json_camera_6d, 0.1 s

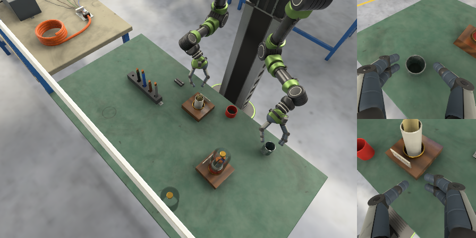R 110 -195 1250, -4 96 29, -100 -4 -2, 31, tips 0 -25 145, 12 24 147, -12 24 146. L 445 103 1057, -13 98 17, -99 -14 5, 69, tips 0 44 146, 12 -43 146, -12 -43 146. Base. Camera 1039, 3 -51 -86
{"right": {"position": [0.110, -0.195, 1.250], "rotation": [0.009, 0.288, -0.958, -0.999, -0.038, -0.021], "gripper": 0.031, "thumb": [0.000, -0.025, 0.145], "index": [0.012, 0.024, 0.147], "middle": [-0.012, 0.024, 0.146]}, "left": {"position": [0.445, 0.103, 1.057], "rotation": [-0.071, 0.157, -0.985, -0.989, -0.139, 0.049], "gripper": 0.069, "thumb": [0.000, 0.044, 0.146], "index": [0.012, -0.043, 0.146], "middle": [-0.012, -0.043, 0.146]}, "base": [0.000, 0.000, 0.000]}

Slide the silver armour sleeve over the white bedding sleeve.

{"right": {"position": [0.110, -0.195, 1.250], "rotation": [0.009, 0.288, -0.958, -0.999, -0.038, -0.021], "gripper": 0.031, "thumb": [0.000, -0.025, 0.145], "index": [0.012, 0.024, 0.147], "middle": [-0.012, 0.024, 0.146]}, "left": {"position": [0.443, 0.120, 1.071], "rotation": [-0.071, 0.157, -0.985, -0.989, -0.139, 0.049], "gripper": 0.070, "thumb": [0.000, 0.044, 0.145], "index": [0.012, -0.043, 0.147], "middle": [-0.012, -0.043, 0.146]}, "base": [0.000, 0.000, 0.000]}
